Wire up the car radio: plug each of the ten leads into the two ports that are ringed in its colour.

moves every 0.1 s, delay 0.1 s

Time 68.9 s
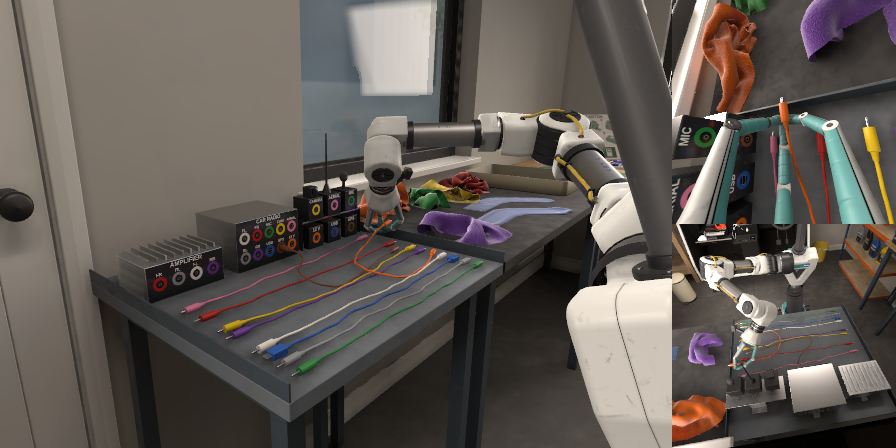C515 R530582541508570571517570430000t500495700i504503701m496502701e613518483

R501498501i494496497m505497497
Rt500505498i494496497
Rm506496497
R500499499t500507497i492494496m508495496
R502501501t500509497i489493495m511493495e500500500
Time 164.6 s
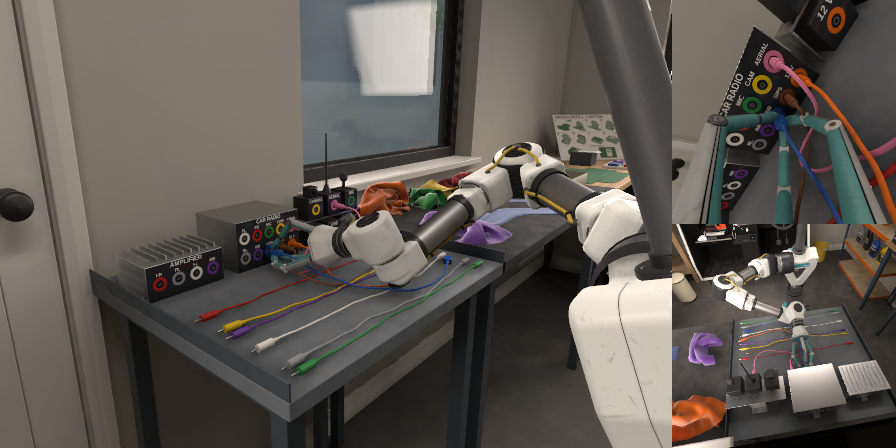C515 R467583493429533562525594478005t500483697i503503699m496503699e597535487

R494501508m536479478
R492501508
R492501509
Re497499499
R494502507i466477478
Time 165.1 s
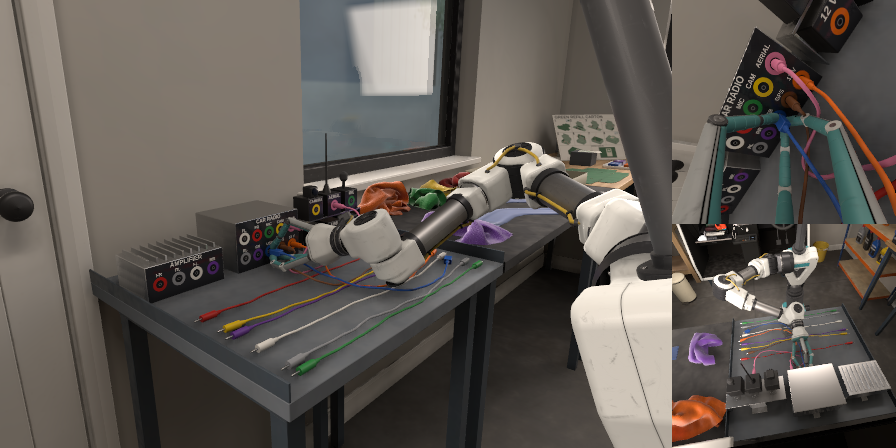C515 R466583494429534562525594478004t500486695i503505699m496504699e596535487

hold
hold
R498501502
R501500499
R502499498
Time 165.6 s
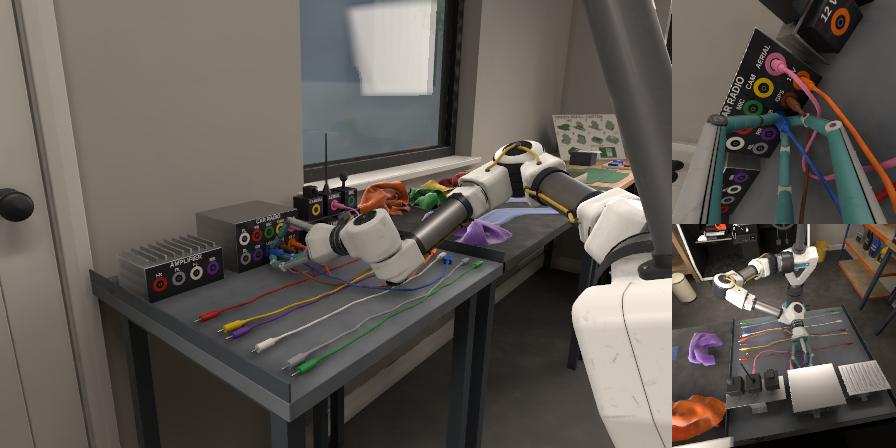C515 R466583494429534562525594478004t500486695i503505699m496504699e596534486

R502499497
hold
hold
hold
R499500498500503500500t500529488i459474472m542474471
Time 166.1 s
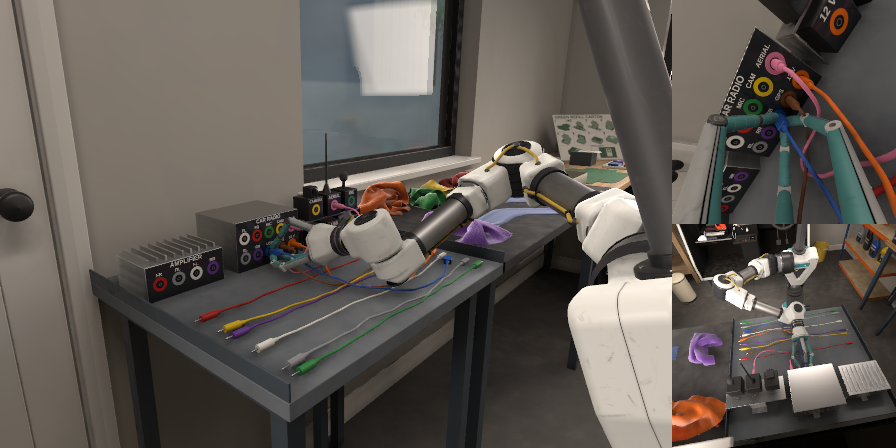C515 R466583494429534562525594478004t500485696i503504699m496504699e596534487

R498501498500505500500t500531488i458473471m543474470
R496501498500506500500t500531487i458473470m544473469
R496501500500505499500
R495501502
R494502505500502499500
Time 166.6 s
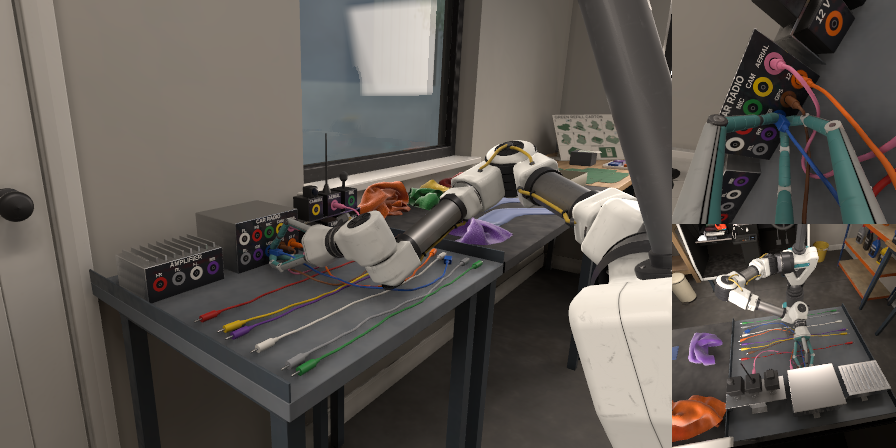C515 R466583494434534567524594476003t500485696i503504699m496504699e592534486

R493502507
R492502508
R492502508
hold
Rt500529489
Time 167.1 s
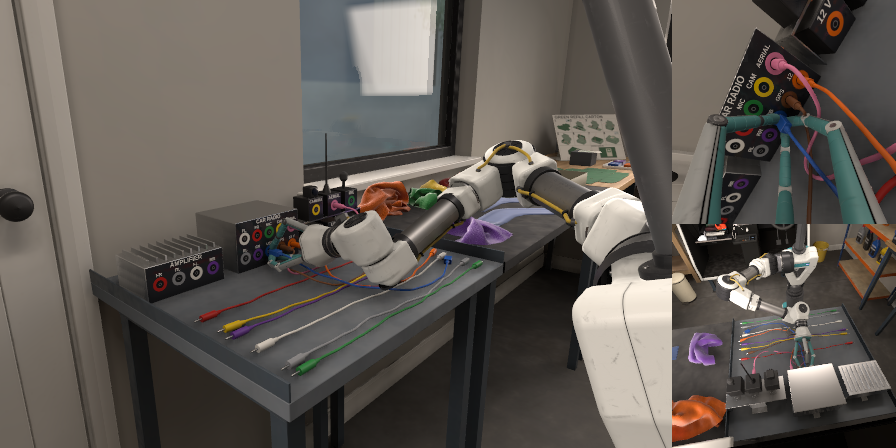C515 R465583494434534568524594476004t500487694i503505699m497505699e590534485

hold
hold
Rt500532487i454469466m547470465
R493501508t500533486i453469465m548469464
R492501509
R491501510i453469464
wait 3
